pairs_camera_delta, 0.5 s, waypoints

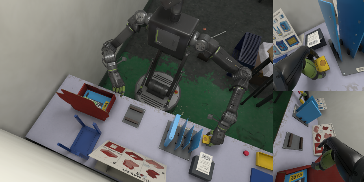R -120 4 1181, -20 73 66, 62 61 -49, 41, tips 15 8 125, 15 86 126, 6 43 75, -10 40 66, -21 39 59. L 463 322 1212, -20 43 88, 23 -86 46, 34, tips 15 -9 125, 15 -73 125, 7 -43 69, -10 -40 61, -21 -40 55. Base. Camera 1280, 1 -46 -89

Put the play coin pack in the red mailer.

R: position x=-8 y=+4 z=-18 rotation rx=-4.5 ry=-16.3 rz=-13.0 grip=+1 thumb thumb_x=+0 thumb_y=+0 thumb_z=+0 index index_x=-1 index_y=+0 index_z=+0 middle middle_x=+0 middle_y=+0 middle_z=-1 ring ring_x=+0 ring_y=+0 ring_z=+0 little little_x=+0 little_y=+0 little_z=+0 | L: position x=-4 y=-59 z=-96 rotation rx=-4.8 ry=+4.5 rz=+2.0 grip=-15 thumb thumb_x=+1 thumb_y=-16 thumb_z=-1 index index_x=+2 index_y=+15 index_z=-3 middle middle_x=+0 middle_y=+0 middle_z=-5 ring ring_x=+0 ring_y=-1 ring_z=-3 little little_x=+0 little_y=-1 little_z=-3 | base forward=+0 left=+0 turn_left=+0.0
